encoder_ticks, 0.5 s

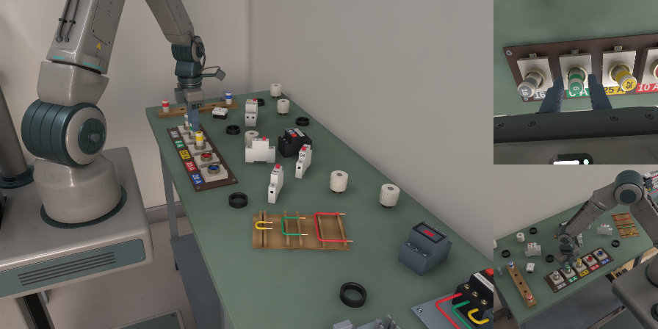R joints -48 31 -1 115 1 33 46, 369 334 862, 0 0 -100, 0 -100 0, 34. Torso joints 501. Base. Camera 136 -729 1378, 30 80 -52, 94 -35 0
1506,2402,2042,3360,2057,2427,2575,34,501,0,0,2048

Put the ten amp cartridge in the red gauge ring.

1434,2399,2045,3238,2053,2553,2654,38,501,0,0,2048
